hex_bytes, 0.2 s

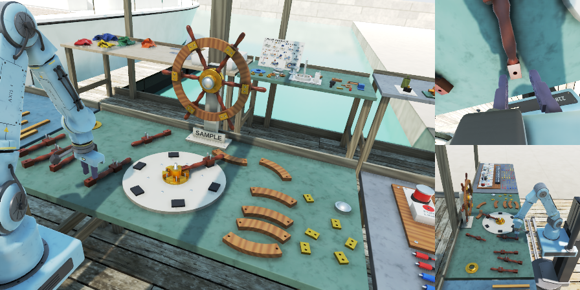R -410 602 850, 0 100 0, 86 0 -51, 34. Base. Camera 651, 4 48 88, 100 -8 0

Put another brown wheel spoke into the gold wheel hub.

7FB8108C7800800800871800800800
